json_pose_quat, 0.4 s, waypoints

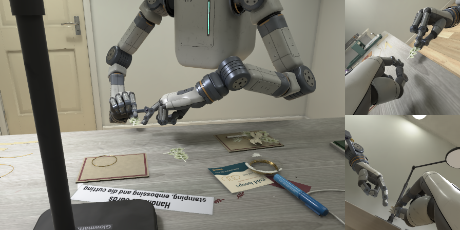R 375 -20 35, 50 84 -20, 11 16 98, 0, tips 15 39 124, 17 50 125, 7 44 70, -10 40 62, -21 39 56. L 387 109 21, 16 -27 -95, -49 81 -31, 0, tips 33 -78 95, 29 -110 122, 6 -41 64, -10 -38 59, -22 -37 55. Camera 904 551 296, -73 -60 -32, -63 78 -2
{"right": {"position": [0.375, -0.020, 0.035], "rotation": [0.165, 0.212, 0.744, 0.612], "gripper": 0.000, "thumb": [0.015, 0.039, 0.124], "index": [0.017, 0.050, 0.125], "middle": [0.007, 0.044, 0.070], "ring": [-0.010, 0.040, 0.062], "little": [-0.021, 0.039, 0.056]}, "left": {"position": [0.387, 0.109, 0.021], "rotation": [0.042, -0.265, 0.951, -0.152], "gripper": 0.000, "thumb": [0.033, -0.078, 0.095], "index": [0.029, -0.110, 0.122], "middle": [0.006, -0.041, 0.064], "ring": [-0.010, -0.038, 0.059], "little": [-0.022, -0.037, 0.055]}}

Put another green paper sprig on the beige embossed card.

{"right": {"position": [0.406, 0.005, 0.065], "rotation": [0.091, 0.273, 0.798, 0.530], "thumb": [0.015, 0.046, 0.122], "index": [0.018, 0.044, 0.123], "middle": [0.007, 0.044, 0.066], "ring": [-0.010, 0.041, 0.059], "little": [-0.021, 0.040, 0.053]}, "left": {"position": [0.421, 0.162, 0.021], "rotation": [0.016, -0.125, 0.980, -0.155], "little": [-0.022, -0.038, 0.055]}}
